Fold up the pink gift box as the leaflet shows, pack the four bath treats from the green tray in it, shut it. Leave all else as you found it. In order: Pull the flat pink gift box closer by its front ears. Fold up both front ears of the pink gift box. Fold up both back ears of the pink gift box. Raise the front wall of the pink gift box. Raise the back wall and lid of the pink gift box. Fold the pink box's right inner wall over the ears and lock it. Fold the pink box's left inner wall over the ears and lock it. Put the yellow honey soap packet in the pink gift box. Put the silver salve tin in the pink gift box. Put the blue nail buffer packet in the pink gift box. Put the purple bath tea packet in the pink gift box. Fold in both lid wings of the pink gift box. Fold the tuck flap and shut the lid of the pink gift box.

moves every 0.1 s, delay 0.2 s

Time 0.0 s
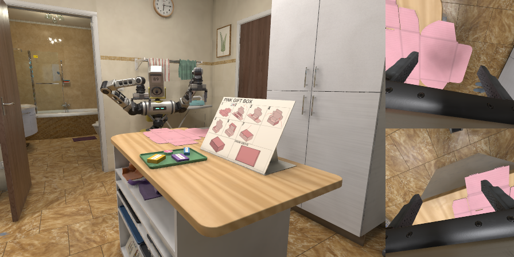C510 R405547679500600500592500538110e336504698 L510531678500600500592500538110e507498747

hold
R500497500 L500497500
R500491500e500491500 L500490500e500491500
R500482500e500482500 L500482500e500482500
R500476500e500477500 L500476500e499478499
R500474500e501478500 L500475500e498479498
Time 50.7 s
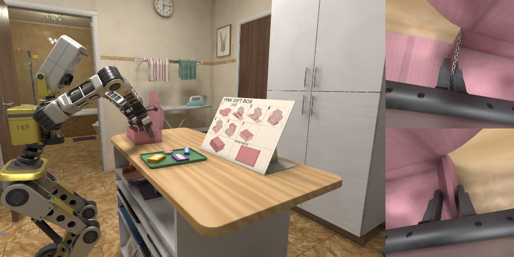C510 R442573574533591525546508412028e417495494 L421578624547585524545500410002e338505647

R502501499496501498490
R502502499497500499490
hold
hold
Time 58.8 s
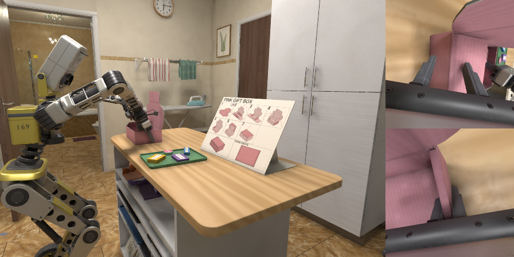C510 R443580572535592517545499411009e418499498 L416564623560571464524441423054e312516659

L503518498519495511500e529485487
L502516501519495510493e528487486
L500514505518495510500e526488486
L498510509518496509480e522493488
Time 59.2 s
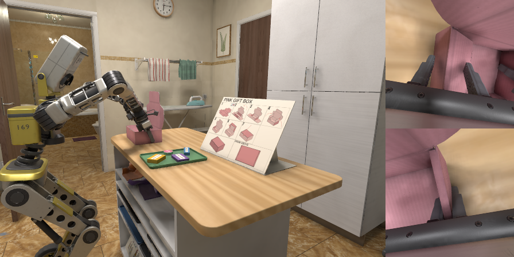C510 R443580572535592517545499411009e418499498 L418570620550586490536468413054e324506653

L498505509515497508500e517495490
L499501505510497506490
L499500505508497504487
L498500506507498503490
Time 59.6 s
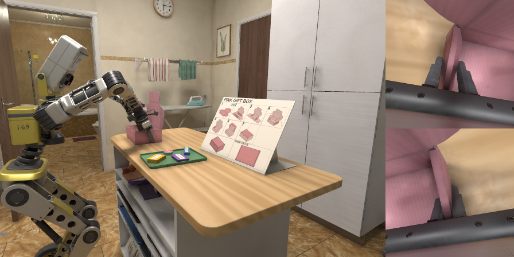C510 R443580573535592517545499411009e418499498 L417573623540591512543493410023e334503648

L498500506505499502490
L499501506503500502490
hold
hold
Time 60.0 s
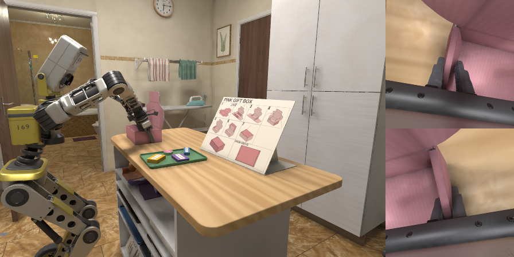C510 R443580573535592517545500411009e418499498 L417573623537591517545499411021e336501646

hold
hold
L499501504503499502530
hold
hold
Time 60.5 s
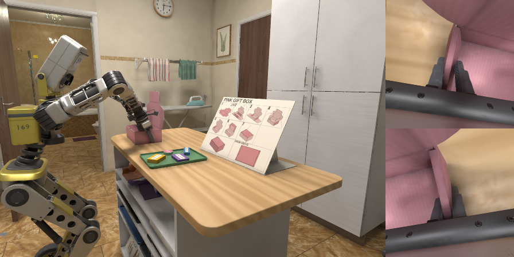C510 R443580573535592517545500411009e418499499 L417573623537591517545498411020e336501646

L500501501
L501504498
L504509493500501500500
L505513492499501499500
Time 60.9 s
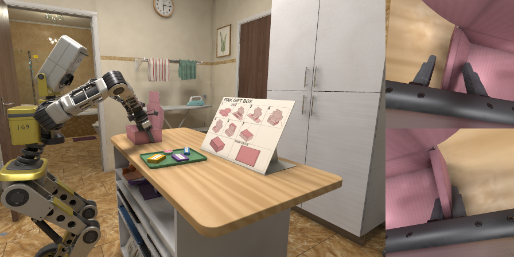C510 R443580573535592517545499411009e418499499 L417573624536591519546501411050e337500645

L503514496
L500512499500500500485
L499507501
L499502503500500500479
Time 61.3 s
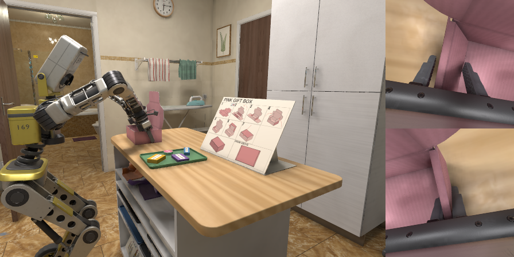C510 R443580573535592517545499411009e418499499 L418578622537591518545500411048e339502645

L498501504
L498501503500500501490
L499502502501500501490
L499502502501500500490
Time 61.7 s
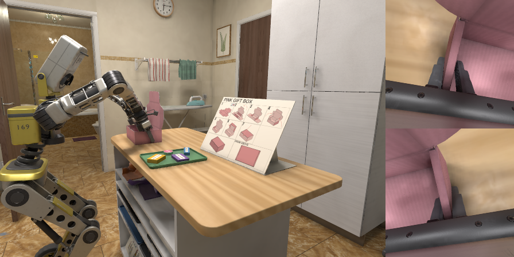C510 R443580573535592516545499410009e418499499 L418579623537591517545499411020e338503646

L499502502501500500491
L500502501501501500493
L501502499501501500494
L501502499501500500495
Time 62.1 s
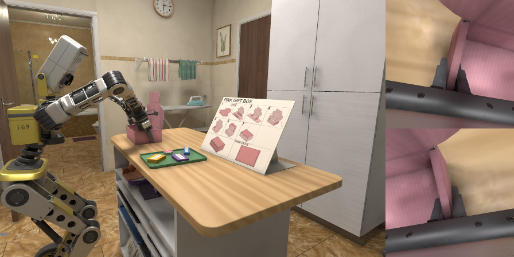C510 R443580573535592516545499411009e418499499 L417579624537591518545499411010e338503646

L501502498
hold
R501504501501500497508 L501502499501500500500
L500501501502499501508
L499503501503499501500e503503500
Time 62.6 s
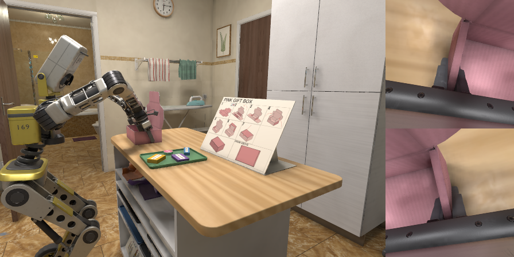C510 R443580573535592516545499411009e418499498 L417579624536591519545500411009e338503646

L500506501e505508501
L500511501e505509501
L500515501502499501508
R502505500500500497500 L500517501502499501500
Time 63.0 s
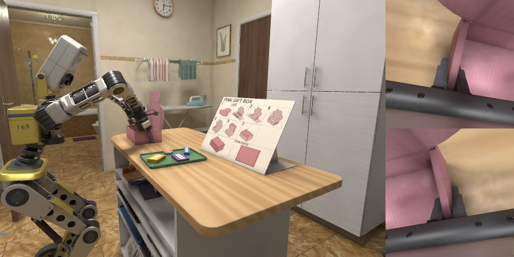C510 R443580573535592517545499411009e418499499 L417579624536591520545502411010e338504647

R502507500499500497500
R502510499498500496511 L500515502503499500510
R503513498497501495500e501505507 L500515503505499501500
R503515497496501495500e502507507 L500514504506498500500
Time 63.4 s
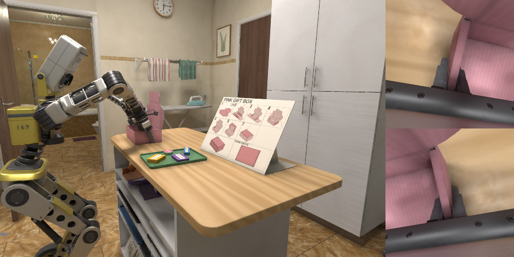C510 R443580573535592516545499411010e418499499 L417580624535592519545502411010e339506647

R503515497496501496500e503509507 L500514504507498499500
R503515498497501495500e502507506 L501514504506498499500
hold
hold
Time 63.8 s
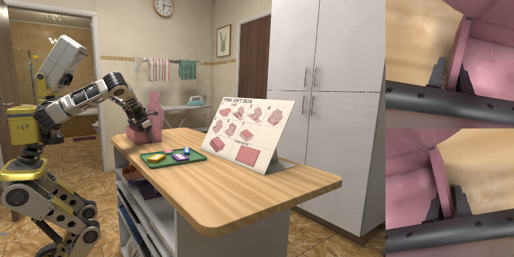C510 R443580572536592511545493411021e419501500 L416580625531592523545507411020e340505646

hold
R502503502504500497510 L503503500500499495510
R501492505508500499520 L504492497496500493520
R501475505508500498500 L504475498497500493500
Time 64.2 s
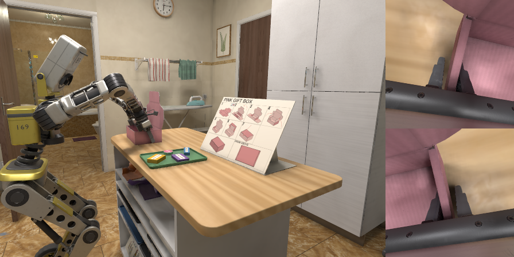C510 R443580572537592510544492411021e419501500 L416580625530592524545508411020e341505645

R500460503505499498500 L503460499499500495500
R500456501 L501456499
R501461496501499500503 L500459502500503499500
R506477475499493501500 L492468513497514500500
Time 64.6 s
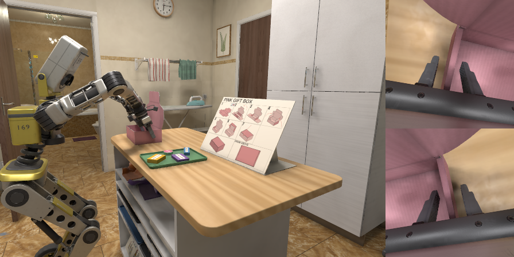C510 R443571573536592518545500411041e419498495 L417571624535592518545500411040e336503647

R510493452498486501504e500502446 L484477524494526501503
R513503440498483501500e499510435 L480483529493533502500
R512504439498482502503e495517435 L479483529493534502500
R512504439497482502500e491522439 L482483527493534501500
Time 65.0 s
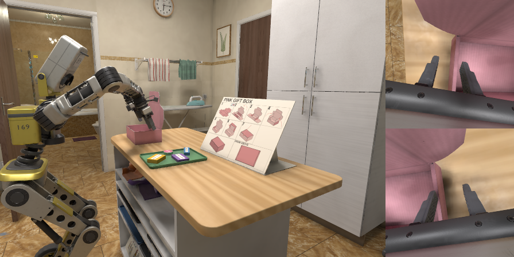C510 R445560563533592521554499416048e417496481 L413557629538592507527496404043e325503651

R512503439497483502504e487524444 L488483525494534498500
R513503438497483502500e484525449 L501484519495534494500
R513504438497482503503e482526455 L513484513496533490500
R513504438497482502500e480525461 L521484509497533487500
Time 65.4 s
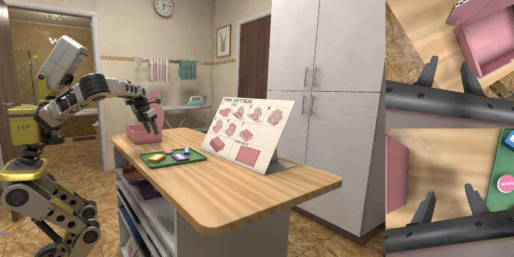C510 R450561536525593525574498433055e414504454 L406549641534592479477486404043e316510657

R512504439497482502504 L522484509497532486500
R512503441497483502500 L521485508497530486500
R512503444497484502500 L520486508497528487500
R509502456498488501500 L516489506498522489500
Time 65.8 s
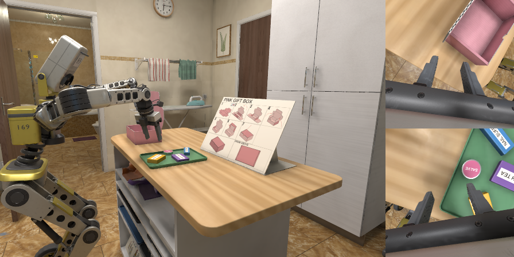C510 R456563510515595528589499455062e405516436 L413542646533584457433489427043e326513655

R506501472498492501500 L510493504499514493500
R503500486 L504497502499507496500
R502500496499499500500
hold
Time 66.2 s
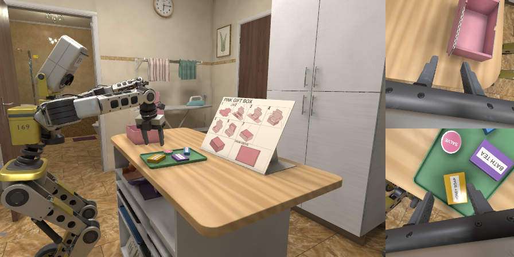C510 R459564491508596527596500472062e400522430 L420537648529577443412499453043e341514649

L500500501
hold
hold
hold
R499500500
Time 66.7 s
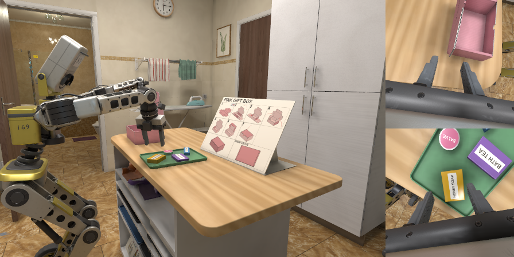C510 R460564490507596527596500473062e400522430 L420537648529576442411500455043e342514648

R499500499 L500499500
hold
hold
hold
R500513494500504500496
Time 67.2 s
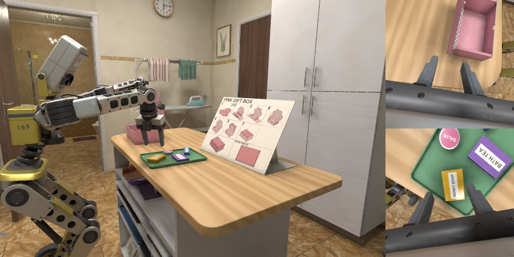C510 R459564489507596527596500473062e400522430 L420536648529576442411500455043e342514648

R499526489500508500495
R499533490500507500500
R500531494500504500500
R500524497500502500500
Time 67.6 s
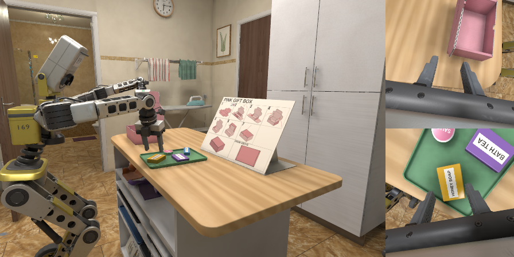C510 R459571487509596526594500466057e398525428 L420536648529576442411500455043e342514648

R499515499
hold
R500502500500500500489
hold
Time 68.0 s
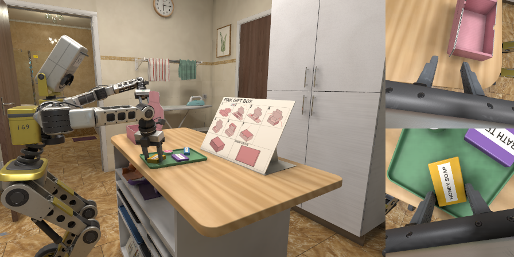C510 R459580486510596526593500464057e397528427 L420536648529576442411500455043e342514648

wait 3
R500500500500500500495
hold
hold
R500473503500501500500
R498449509500503500500
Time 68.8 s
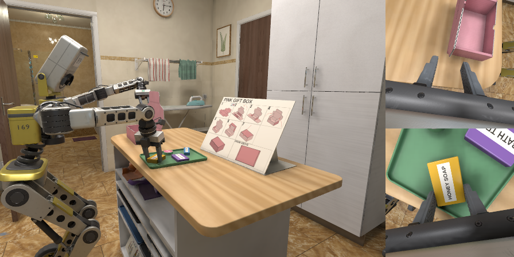C510 R459580486510596526593500464050e397528427 L420536648529576442411500455043e342514648

R492451528500508500500
R486470547500514500500
R484484558500517500500e519476522
R483491562500519500500e521472528
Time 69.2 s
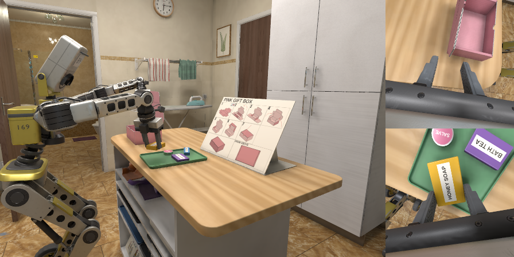C510 R458564491511596525591500459050e399524429 L420536648529576442411500455043e342514648

R482495562500519500500e522470535
R482495562501519500500e521469541
R482494562501519500500
R481494562501519500500
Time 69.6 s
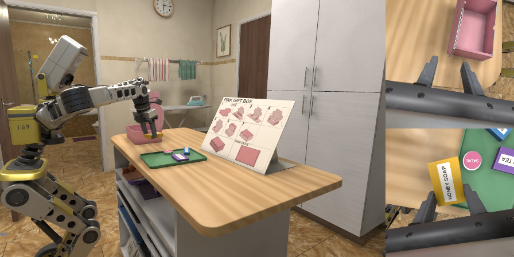C510 R450560517518596520577499436050e408512441 L420536648529576442411500455043e342514648

R481496562501518500500
R482496562501517500500
R482498562500512500500e505482564
R481499562500507500500e500487564
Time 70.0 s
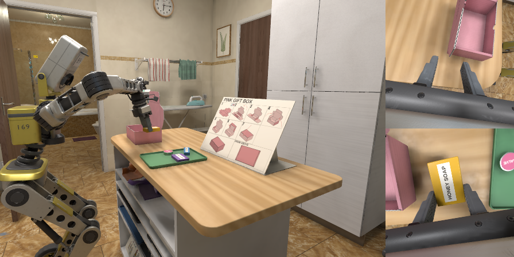C510 R442557543523596515556500417050e416500464 L420536648529576442411500455043e342514648

R481501562501503500500e497494562
R481502563501501500500
R481502563
R481503563
